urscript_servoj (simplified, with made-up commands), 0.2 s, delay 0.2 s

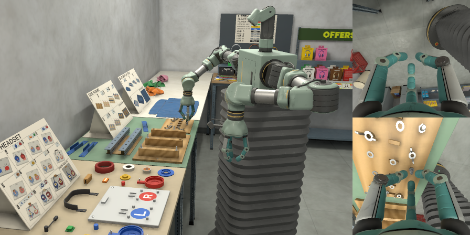R joints 62 96 -98 106 -116 63 33, 256 -563 44, 0 0 -100, -79 61 0, 20, tips 0 -18 146, 16 9 146, -16 9 147. L joints 100 86 -106 130 -125 103 -79, 315 409 188, 0 0 -100, 0 -100 0, 21, tips 0 19 146, 16 -9 147, -16 -9 147. Torso joints 434. Base. Camera 769 1544 702, -20 -94 -29, -98 20 1
right: servoj([1.0779, 1.6772, -1.7177, 1.8544, -2.0169, 1.1061, 0.5784])
right: rq_move(219)
right: set_thumb([0.000, -0.018, 0.146])
right: set_index([0.016, 0.009, 0.146])
right: set_middle([-0.016, 0.009, 0.147])
left: servoj([1.7492, 1.5096, -1.8418, 2.2728, -2.1872, 1.8031, -1.3702])
left: rq_move(217)
left: set_thumb([0.000, 0.019, 0.146])
left: set_index([0.016, -0.009, 0.147])
left: set_middle([-0.016, -0.009, 0.147])
set_torso([0.434])
set_base([0.000, 0.000, 0.0000])

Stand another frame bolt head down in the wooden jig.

right: servoj([1.0386, 1.6314, -1.7610, 1.8101, -2.0081, 1.0072, 0.6262])
right: rq_move(237)
right: set_thumb([0.000, -0.013, 0.146])
right: set_index([0.012, 0.007, 0.146])
right: set_middle([-0.011, 0.007, 0.147])
left: set_thumb([0.000, 0.019, 0.147])
set_base([0.000, 0.000, 0.0001])
